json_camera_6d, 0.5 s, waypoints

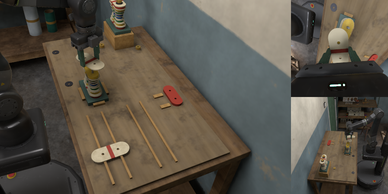R -213 -141 1058, -4 75 66, 68 -46 56, 56. Camera 823, 4 -74 -67
{"arm": {"position": [-0.213, -0.141, 1.058], "rotation": [-0.729, -0.474, 0.495, 0.684, -0.464, 0.563], "gripper": 0.056}}

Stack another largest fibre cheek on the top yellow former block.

{"arm": {"position": [-0.221, -0.159, 1.094], "rotation": [-0.449, -0.608, 0.655, 0.893, -0.277, 0.356], "gripper": 0.044}}
